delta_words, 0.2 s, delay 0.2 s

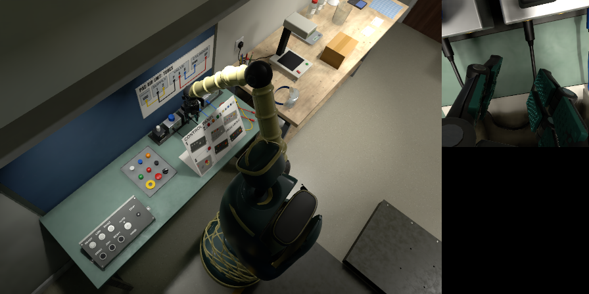R -63 1477 1021, 0 100 -2, 94 1 35, 43. Base. Camera 1603, 7 87 49, 100 -8 0

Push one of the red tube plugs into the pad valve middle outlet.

R right 74 down 1 away 58 cw 28 B500500500
